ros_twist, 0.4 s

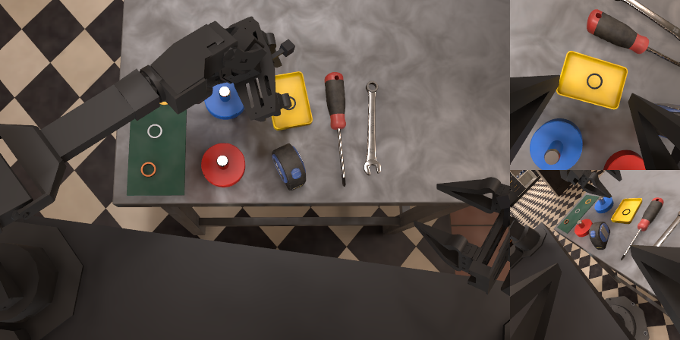R 242 -161 192, 32 81 -49, 85 -48 -24, 66. L 430 69 97, 16 -40 -90, -94 -35 -1, 66. Camera 108 65 881, 22 3 -98, 14 -99 0

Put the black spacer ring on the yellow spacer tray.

right_twist: {linear: {x: 0.000, y: 0.000, z: 0.000}, angular: {x: 0.00, y: 0.00, z: 0.00}}
right_gripper: {position: 0.066}
left_twist: {linear: {x: -0.005, y: 0.025, z: 0.036}, angular: {x: 0.02, y: 0.01, z: 0.00}}
left_gripper: {position: 0.066}
